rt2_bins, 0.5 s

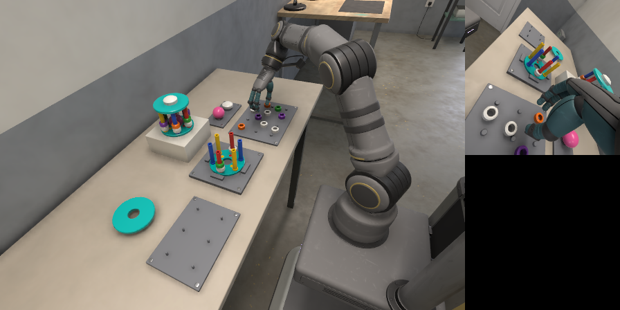R 413 -208 98, 0 1 -100, 38 93 1, 36, tips 12 15 104, 18 64 106, 3 63 105. Base. Camera 163 454 545, 36 -63 -68, -90 -44 -7

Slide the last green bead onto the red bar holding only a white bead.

0 116 53 107 129 128 85 141 128 128 128 128 128 128 128 128 128 128 128 128
